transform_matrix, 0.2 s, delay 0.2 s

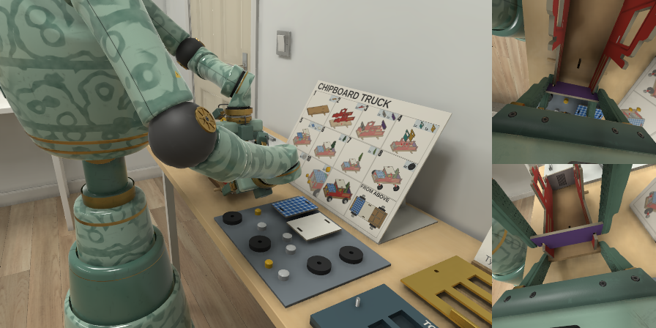R 328 -86 38, -13 78 -61, 99 16 0, 91. L 325 -67 83, -1 -16 -99, 99 16 -4, 91. Base. Camera 79 -873 450, 28 88 -39, 95 -31 0
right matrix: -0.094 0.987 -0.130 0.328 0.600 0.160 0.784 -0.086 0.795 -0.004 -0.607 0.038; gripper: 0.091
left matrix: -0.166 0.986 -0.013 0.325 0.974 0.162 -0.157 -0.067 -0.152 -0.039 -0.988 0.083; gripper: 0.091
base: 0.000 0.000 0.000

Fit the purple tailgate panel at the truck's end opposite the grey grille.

right matrix: -0.095 0.987 -0.127 0.328 0.603 0.158 0.782 -0.086 0.792 -0.002 -0.610 0.038; gripper: 0.081
left matrix: -0.166 0.986 -0.011 0.326 0.975 0.162 -0.153 -0.066 -0.149 -0.036 -0.988 0.078; gripper: 0.081
